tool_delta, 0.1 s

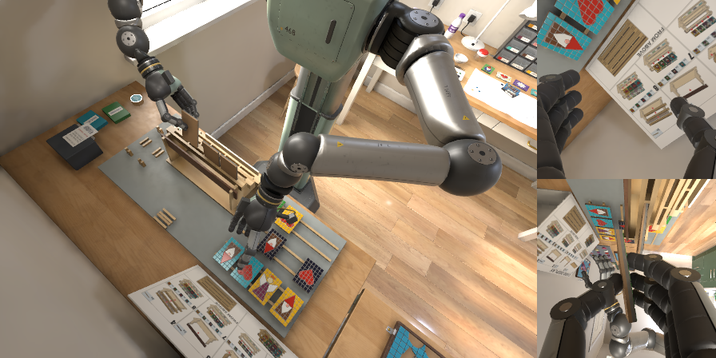R -170 585 507, 55 62 -56, 58 19 79, 1, tips 0 -11 144, 23 8 146, 0 8 146, -23 8 146. L 1 651 185, -35 81 -47, 6 -48 -88, 95, tips 0 57 145, 23 -55 147, 0 -56 147, -23 -56 146. Base. Camera 1742, 9 86 50, 99 -11 0

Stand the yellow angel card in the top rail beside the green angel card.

R526532502504501491499t500525486i500486494m500487494r500486494 L510500514502504483501t500500500i500499500m500500500r500499500 B500500500
